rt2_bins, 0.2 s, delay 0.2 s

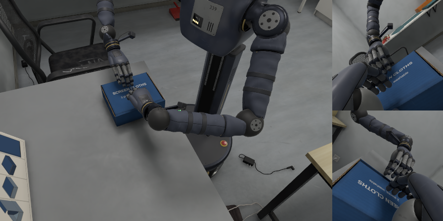R 381 -165 875, 16 44 -88, 31 83 47, 78, tips 15 0 124, 21 94 126, 4 93 125, -13 94 121, -27 93 108. L 433 -19 889, -16 -44 -88, 29 83 -47, 41, tips 15 -19 124, 21 -75 125, 4 -75 126, -13 -76 122, -28 -78 109. Base. Camera 861 469 1633, -49 -41 -77, -69 72 6

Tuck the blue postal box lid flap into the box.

0 127 124 139 128 128 128 0 128 128 128 128 129 128 128 128 128 128 130 128 128 128 128 130 133 139 128 128 128 0 128 135 127 128 124 128 128 120 127 128 120 127 128 122 125 128 128 128
